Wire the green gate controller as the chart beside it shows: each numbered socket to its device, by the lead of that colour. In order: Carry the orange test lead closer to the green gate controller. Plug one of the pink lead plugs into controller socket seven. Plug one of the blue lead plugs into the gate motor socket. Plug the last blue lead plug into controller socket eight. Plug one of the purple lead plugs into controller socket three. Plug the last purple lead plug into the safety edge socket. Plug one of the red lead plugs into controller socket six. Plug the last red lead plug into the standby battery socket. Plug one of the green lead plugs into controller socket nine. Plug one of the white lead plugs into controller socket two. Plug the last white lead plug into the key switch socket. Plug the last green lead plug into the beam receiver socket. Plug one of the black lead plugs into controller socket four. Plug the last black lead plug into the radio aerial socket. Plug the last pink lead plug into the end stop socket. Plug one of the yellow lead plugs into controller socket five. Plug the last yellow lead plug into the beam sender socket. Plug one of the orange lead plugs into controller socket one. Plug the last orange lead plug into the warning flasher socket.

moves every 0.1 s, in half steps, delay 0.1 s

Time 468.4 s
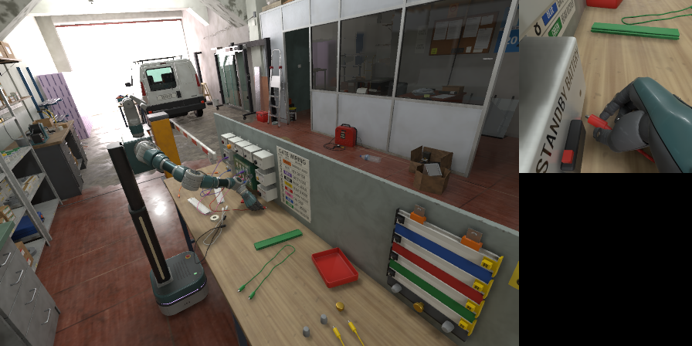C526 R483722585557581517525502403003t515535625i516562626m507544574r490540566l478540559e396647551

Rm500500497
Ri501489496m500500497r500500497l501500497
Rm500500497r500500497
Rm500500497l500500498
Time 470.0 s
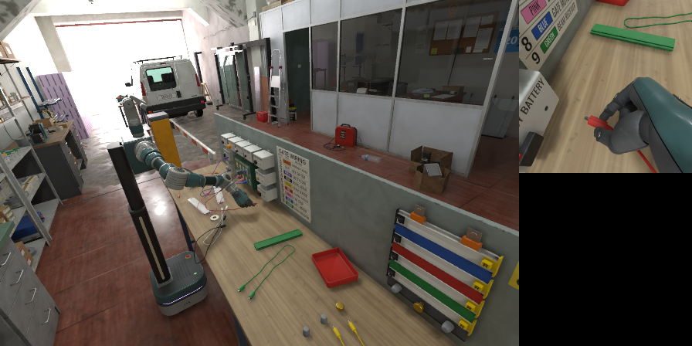C526 R469708576547580537543516411002t515536624i515561625m507545563r490542556l478542551e384632530

R497476496507488503500
hold
hold
hold
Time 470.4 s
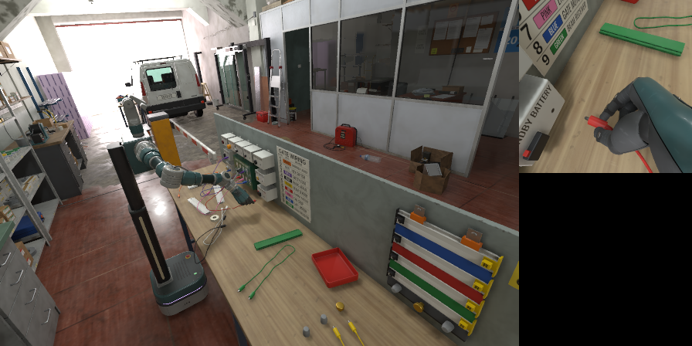C526 R469704575542580544549520415002t515536624i515561625m507545563r490543556l478542551e381627526

R509498506500498500500
R523498516500494500500
R537496526500492500500
R542496529500492500500t502510497i502490497
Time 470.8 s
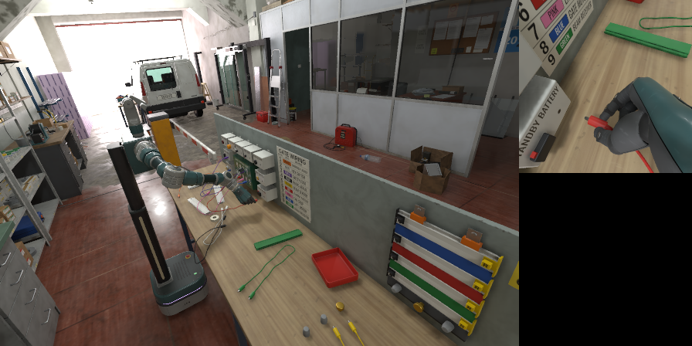C526 R473704577541580545551520417002t515536624i515561625m507545563r490543556l478542551e382628527

R537496524500494500500
R526498518
R512498508
hold
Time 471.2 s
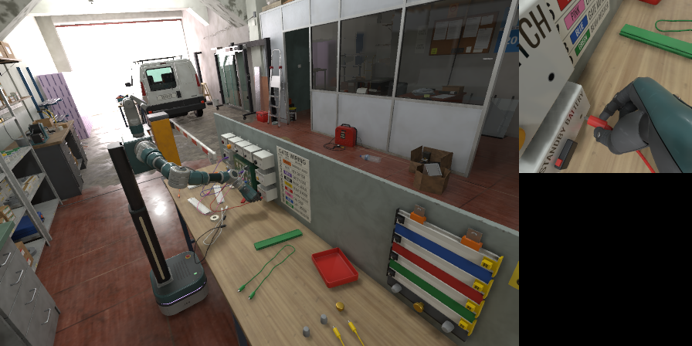C526 R480704582539580546554521419002t515536624i516561625m507545563r490543556l478542551e386632532

hold
hold
R498498502
R501498504t502509497i501491497
R503498506t502508498
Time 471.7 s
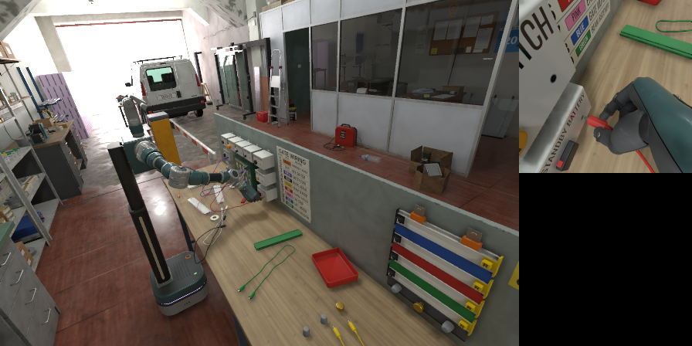C526 R480704582539580546554521418002t515536624i516561625m507545563r490543556l478542551e387632532

R503498506i501492498
Rt501507498
Rt502508498r500500501
R501498504t502510497i501490497
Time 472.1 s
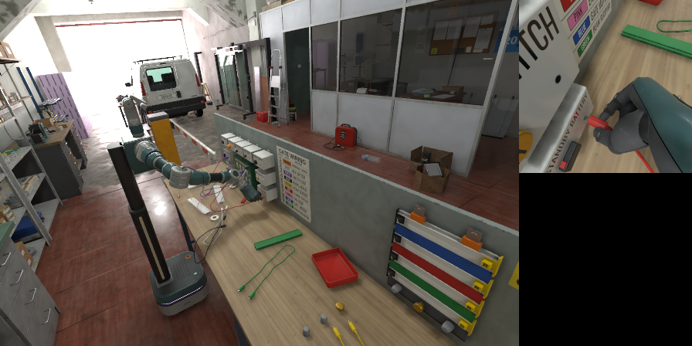C526 R481704583539580546554521418002t516535624i516561626m507545563r490543556l478542551e387632533

Rt502511496i501489496
R501498504t502513496i502488496r500500499
Rt502514495i502486495
R501496504t502515495i502485495
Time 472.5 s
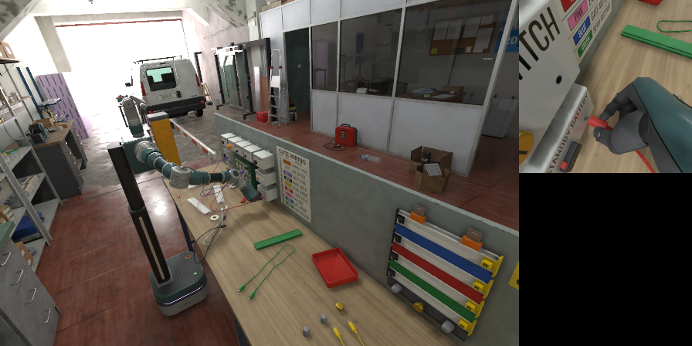C526 R481704583539580546554521418001t516536624i516560625m507545563r490543556l478542551e388633533

hold
hold
Rt503514495
hold
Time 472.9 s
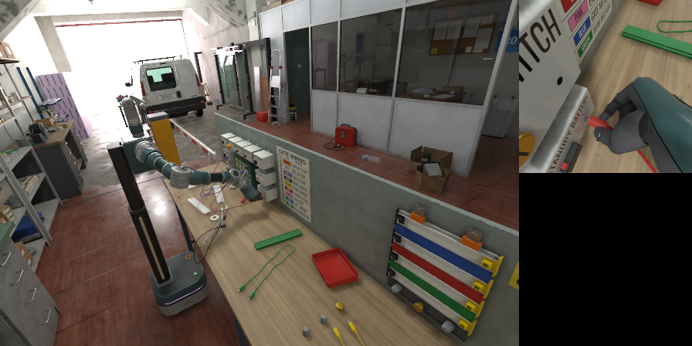C526 R482704583539580546554521418001t515536624i515560625m507545563r490543556l478542551e388633533

R501500504506500501500
R501502504512502500500
R500502502516504499500
R502500502516504499500
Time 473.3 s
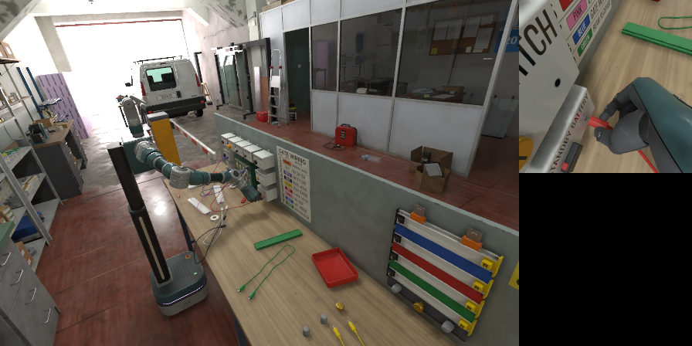C526 R482704583539578549553524419001t515536624i515560625m507545563r490543556l478542551e387633533

hold
R501498504504500499500
hold
hold
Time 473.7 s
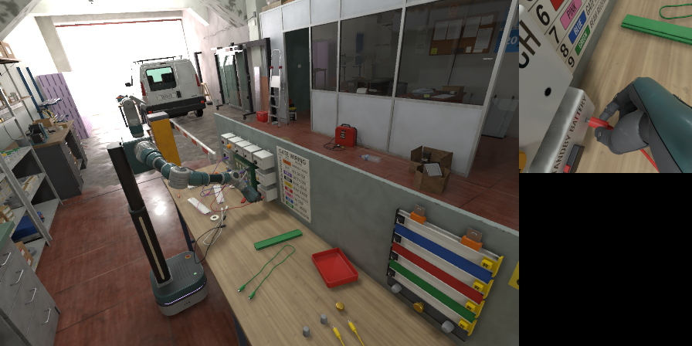C526 R482704583540575553552530420001t514537624i515560625m507545563r490543556l478542551e387632532

R499500508497502492500t505515495i503484494
R497502509491504485500t505516495i503483494
R498502511489504482500
R498500511489504482500
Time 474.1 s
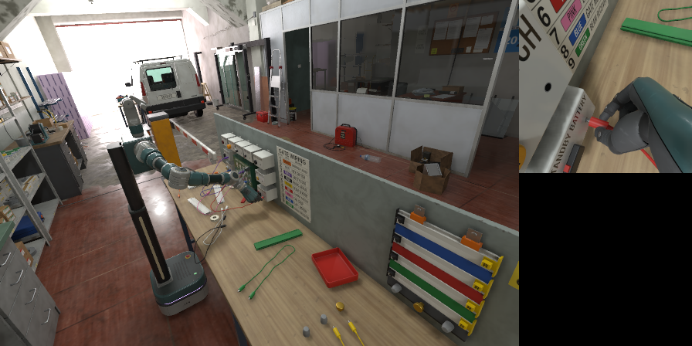C526 R482705583544574550552525418001t514537624i516560625m507545563r490543556l478542551e387633533

R500500510494504487500
R501498508
hold
hold
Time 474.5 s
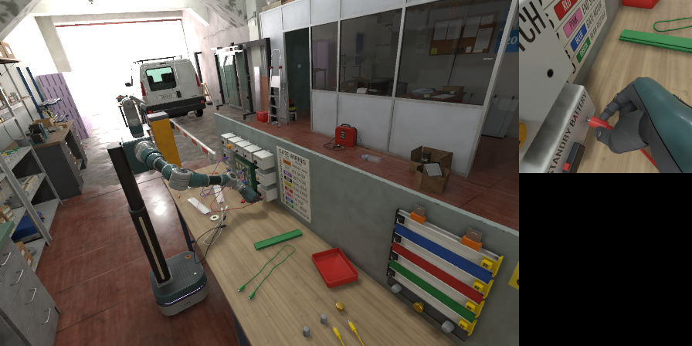C526 R482705583552573545551516416001t515537624i516560625m507545563r490543556l478542551e387635533

R501498506t502508497i501491497
R499498504t500501500i500500501
Rt500499500i500501500
R498498502t500498500i500501500
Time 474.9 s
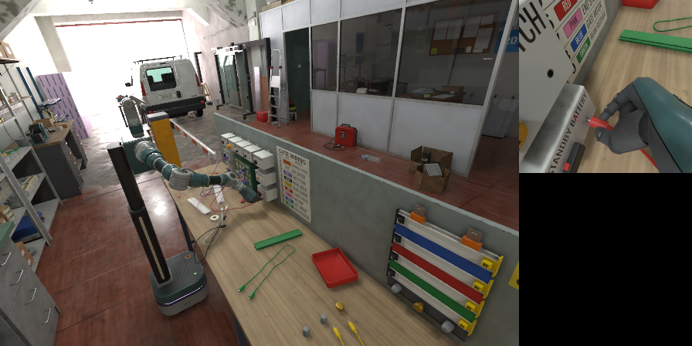C526 R482705583552573545551516416001t514536624i515561626m507545563r490543556l478542551e387635533

R491500497497498509500t500494500i499503499m500500502r500499501l500499501
R484500491493498518500t500493500i499504500m500501504r500497503
R483500487492500522500t501494500i500503500m500500505r500498506l501498505
R484502489493500519500m499498507l501499504
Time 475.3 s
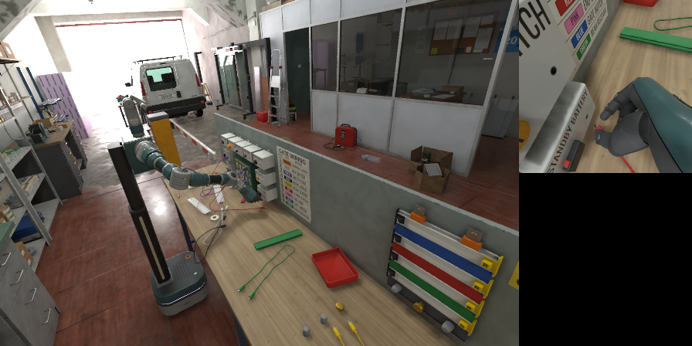C526 R481705583547576545551518416007t514532624i515564625m507545565r490541557l478541552e387634533

R487514496496500513500m499498506r500500503
R492522503m500500502r500500502l501499503
R495518505m500500502r500500502
Rm500500502r500500502l500499503
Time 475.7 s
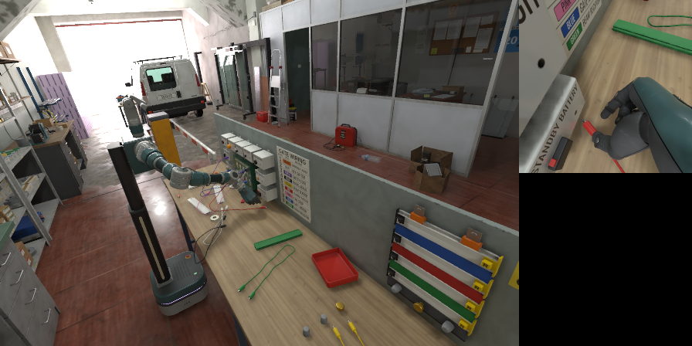C526 R478708582539582542549520415011t515529624i515565626m506544571r490540562l479539556e388634534

Rm500500502r500500502
Rm500500502r500500502
R498500502t500498501i500501500r500500502l500501501
R499506504495506497500
R501514508493514495500t500499500
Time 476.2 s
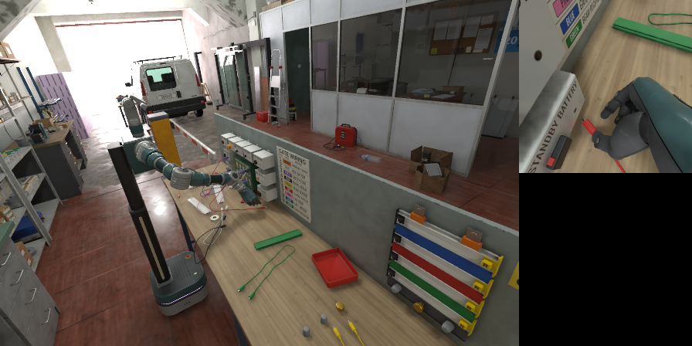C526 R478709582539582542549520415011t515528624i515566626m506543574r490540566l478539559e388635534

R502522512490520492500
R504526513488524490500e526526542
R504530513486526488500e527532550
R509532515486526488500
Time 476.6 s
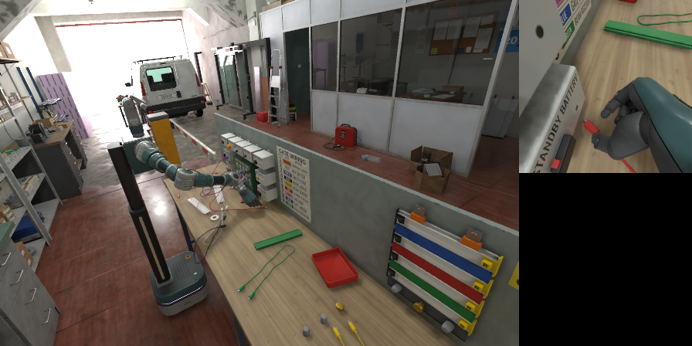C526 R480714583548582531539512408012t515527624i515566626m506543574r490540566l478539560e391639540

R506538511491518494500
R505536507495510497500
R500522502498504498500
R498508500
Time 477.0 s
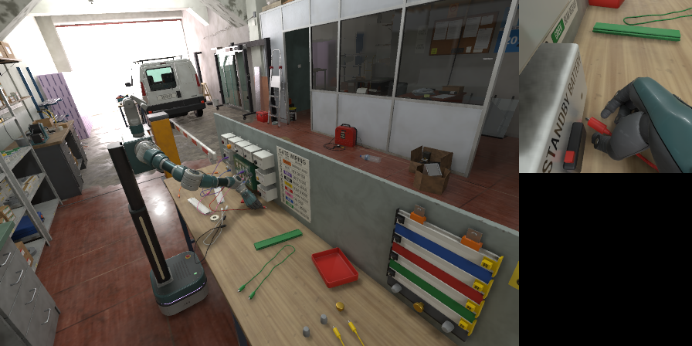C526 R482721585556581518526504404012t515527624i515566626m506543574r490540566l478539560e395646550

hold
Ri499501500
hold
R496500503
R496502501
hold
R496502501
hold
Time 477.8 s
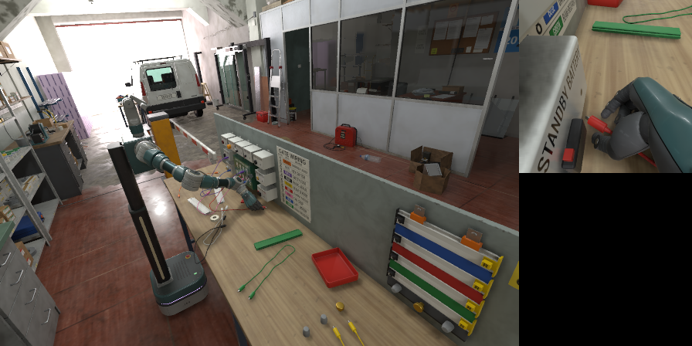C526 R482722585556581518526503403012t515527624i515566625m506543574r490540566l478539560e395647551

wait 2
Rt500502500i500498500
Rt500504500i500495500
Rt500504500
Rt500504500i500494500
Rt500504500i500494500
Ri501494500
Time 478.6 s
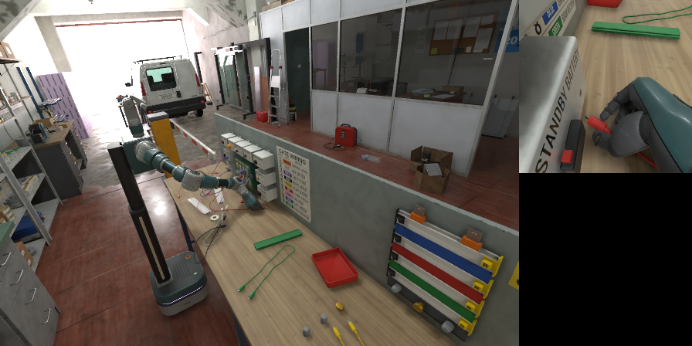C526 R482722585556581517526503403007t515531624i515563626m506543574r490540566l478539560e395647551

Rt500501500
Rt500503499i501494498m500500499r500500499
Rt501508497i501491496m500500497r500500497l501500498
Rt501512496i501489495
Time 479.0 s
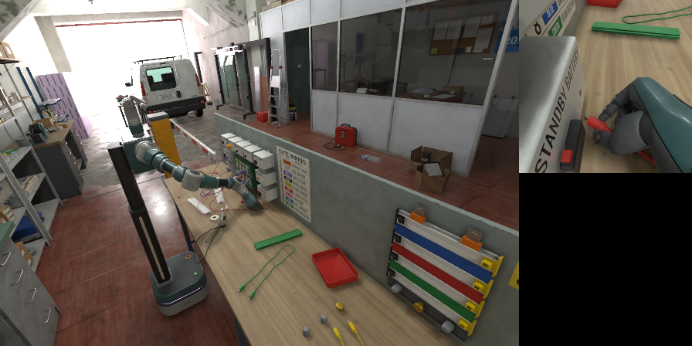C526 R482723585556581517526503403004t515532624i516559626m506543574r490540566l478539560e395647551

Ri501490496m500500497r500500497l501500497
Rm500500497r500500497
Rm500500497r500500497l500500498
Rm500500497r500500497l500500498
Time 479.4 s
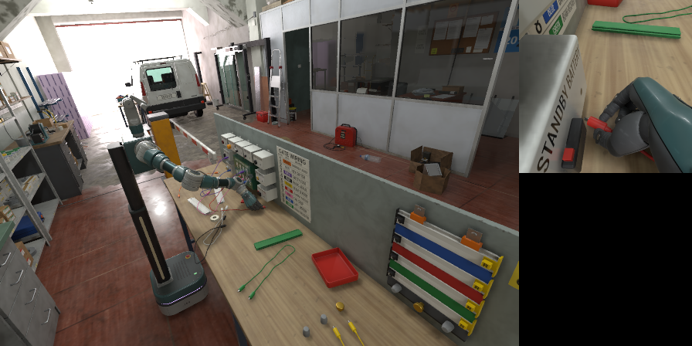C526 R482723585556581518526503403002t515533624i516558625m507544570r490540562l479539556e395647551

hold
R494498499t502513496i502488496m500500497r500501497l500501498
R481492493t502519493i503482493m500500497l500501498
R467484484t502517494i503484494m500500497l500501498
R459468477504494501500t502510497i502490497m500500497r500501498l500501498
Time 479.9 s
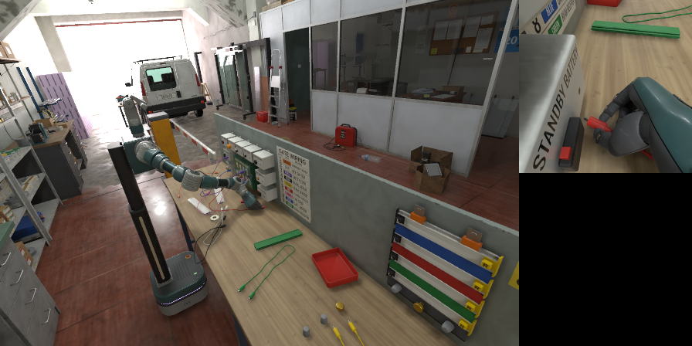C526 R481722585556581518526503404002t515534624i516558625m507544566r490541558l479540553e395646549

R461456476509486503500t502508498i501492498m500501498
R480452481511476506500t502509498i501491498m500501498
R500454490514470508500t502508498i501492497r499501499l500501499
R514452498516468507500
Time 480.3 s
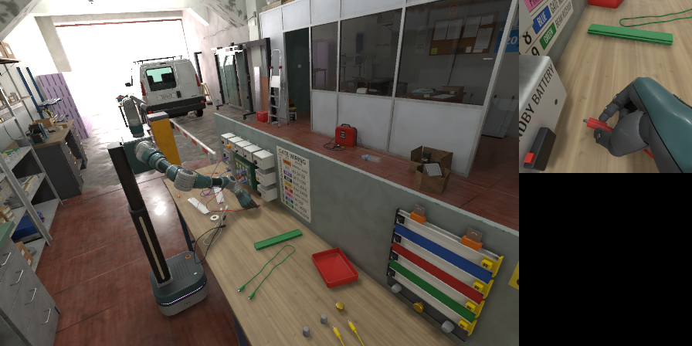C526 R474715580552581527535508407002t515534624i516559626m507545563r490541556l478541551e390639538

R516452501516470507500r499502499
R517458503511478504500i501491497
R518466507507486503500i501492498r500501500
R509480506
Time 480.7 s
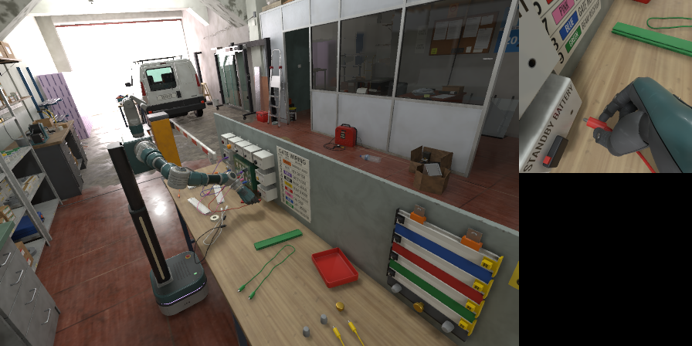C526 R477706581541580544552519417002t516534624i516558625m507545562r490543555l478542551e386632531

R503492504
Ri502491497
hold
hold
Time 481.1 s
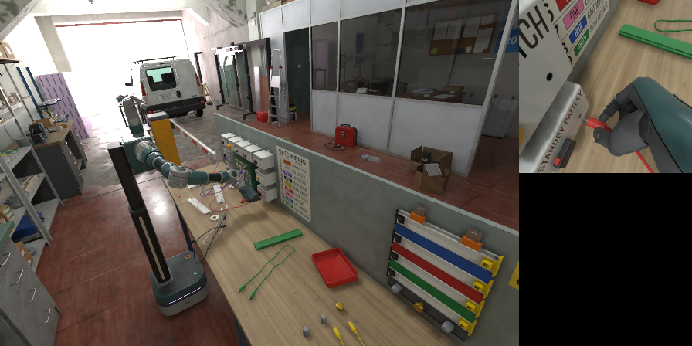C526 R479704582539580546554521419002t516534624i516559626m507545562r490543556l478542551e386631531

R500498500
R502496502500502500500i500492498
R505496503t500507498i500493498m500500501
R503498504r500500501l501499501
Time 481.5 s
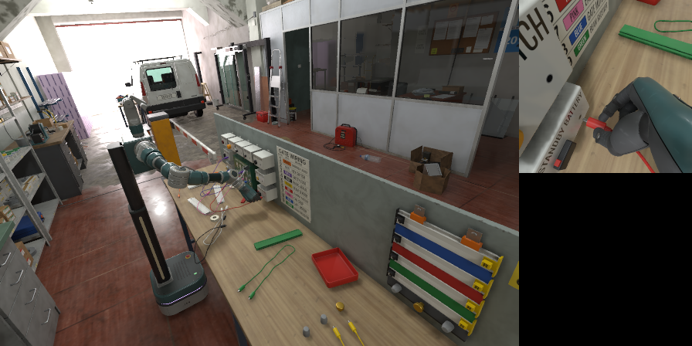C526 R480704581539580546554521418002t516534624i516558626m507545562r490543556l478542551e386631532

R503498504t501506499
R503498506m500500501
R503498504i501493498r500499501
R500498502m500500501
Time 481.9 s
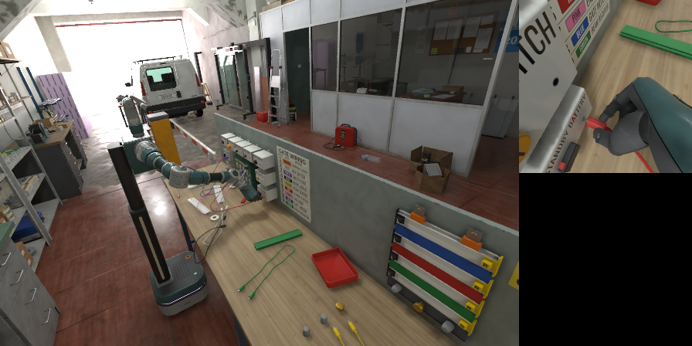C526 R481703582539580546553521418002t516534624i516558626m507545563r490543557l478541552e387632533

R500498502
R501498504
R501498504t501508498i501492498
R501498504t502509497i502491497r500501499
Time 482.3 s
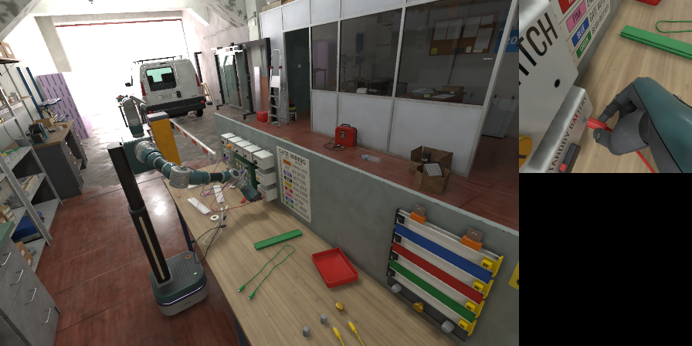C526 R481703582539580546553521418002t515534624i516558626m507545564r490542557l479541552e387632533

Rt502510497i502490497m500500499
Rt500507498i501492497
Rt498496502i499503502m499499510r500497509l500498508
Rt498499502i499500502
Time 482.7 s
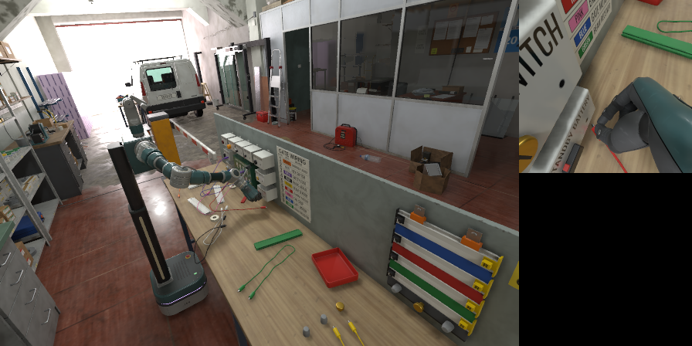C526 R482703583539580546553521418000t517540623i517551624m507545563r490543557l479541552e388632534

Rt499501501i500499501
Rt500501500i500499500
R494502501498504498500t500493500i499509500
R490508502493512497500t500488500i498514500
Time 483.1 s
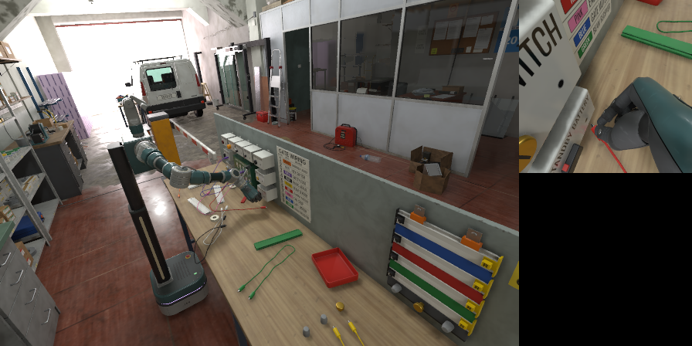C526 R482703583539580546553521418000t515539624i516552626m506544574r490540566l478539560e388632533

R485518505491520496500i499513500
R481524505489524494500
R479526506486526492500
R478524504484528493500
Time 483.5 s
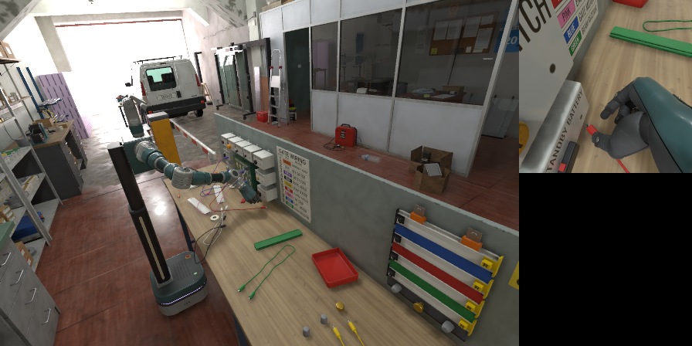C526 R480707583546581536543515411012t515528624i515566626m506544574r490540566l478539560e389635536

R480522504486524492500
R487516504491520494500
R492508501495512497500
hold
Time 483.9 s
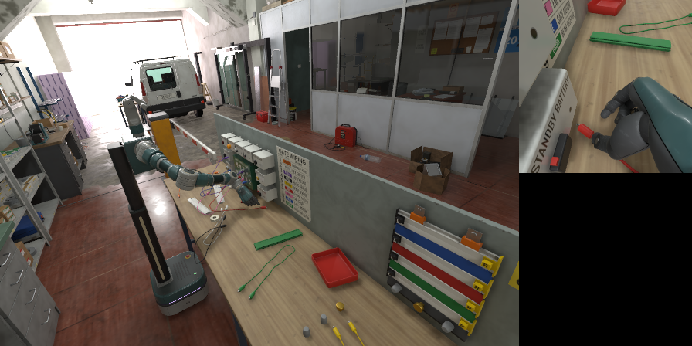C526 R477712583556581520528504404013t515527624i515566626m506544574r490540566l478539560e392641542

hold
R496498501
hold
R507510507
R523526514498498500500
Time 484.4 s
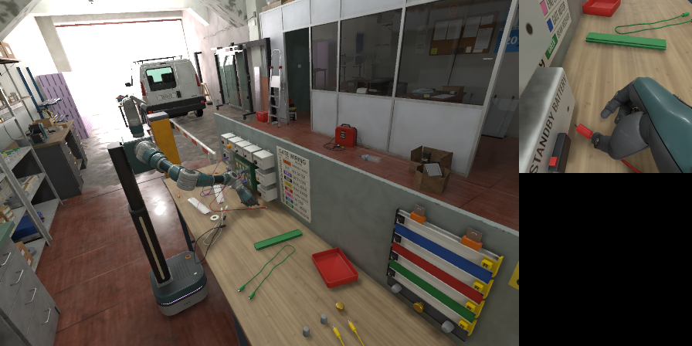C526 R477712583556581518526504403013t515527624i515566626m506544574r490540566l478539560e392641542

R528540517
R523546514500498500500
R509536506
R500514502
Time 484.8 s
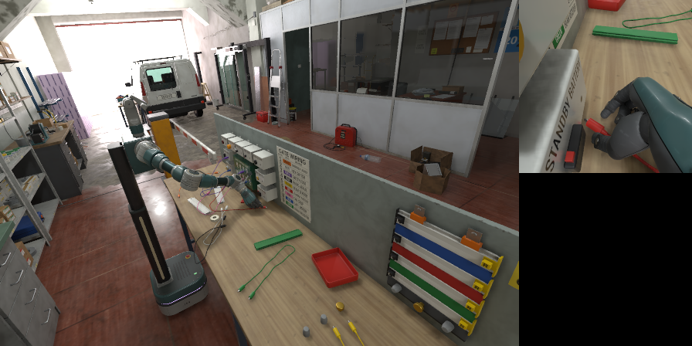C526 R482720585556581518527503404013t515527624i515566626m506544574r490540566l478539560e395646549

R498498500500500498500
hold
hold
R496500501
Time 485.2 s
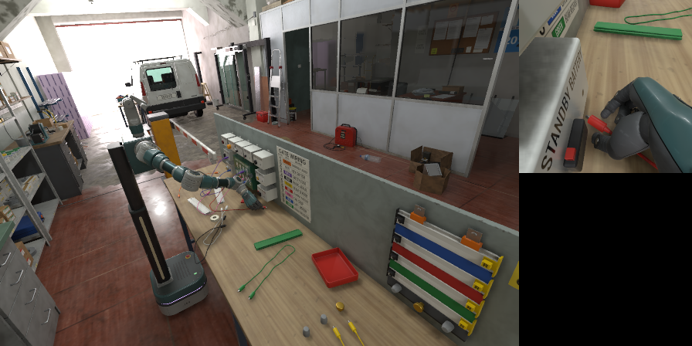C526 R483722585556581518527503404013t515527624i515566626m506544574r490540566l478539560e395647550

hold
R496502501
R498502500
R498502500
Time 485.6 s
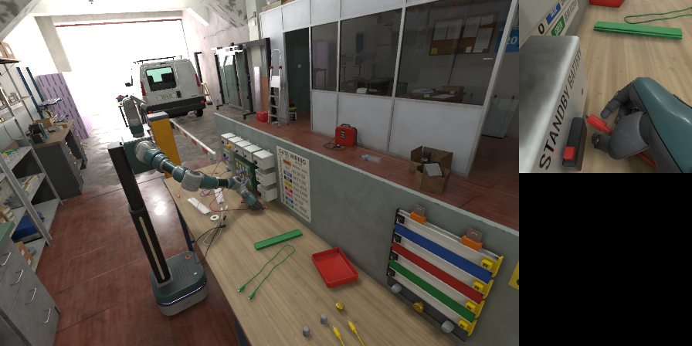C526 R483722585556581518527503404013t515527624i515566626m506544574r490540566l478539560e395647550

R498502500
R498504500
R496504503t500502500i499499500
Rt500506500i500495500
R496502503
Rt500505500i500494500
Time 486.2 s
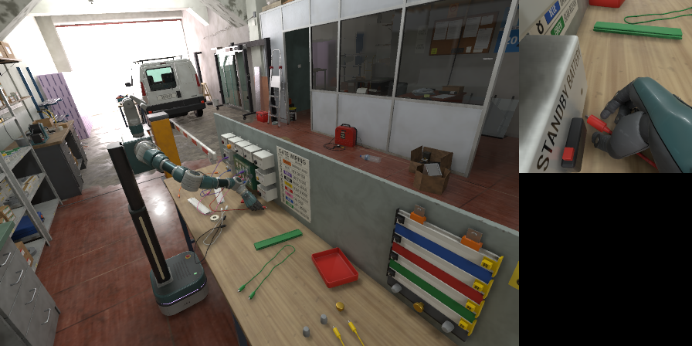C526 R483722585556581518527503404010t515529624i516565626m506544574r490540566l478539560e395648550

Rt500505500i500493500
Rt500500499i500493500
R497502505t500503499i500495498
Rt501508497i501491496m500500498r500501498l501500498
